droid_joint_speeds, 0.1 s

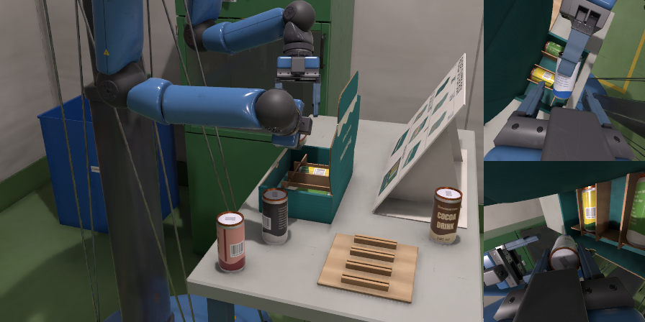R joints -1 -13 105 58 -94 2, 342 -23 1006, -5 85 -53, 0 -53 -85, 51. L joints -18 -19 129 25 -92 -53, 326 38 1034, 13 -49 -86, -97 -26 0, 74. Torso joints 845. Base. Camera 626 -1092 1447, -33 85 -42, 94 35 -2

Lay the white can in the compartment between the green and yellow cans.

[0.04, 0.00, -0.06, 0.09, 0.01, -0.05, 0.52, 0.00, 0.00, 0.00, 0.00, 0.00, 0.00, 0.21, 0.000, 0.000, 0.000, 0.00]
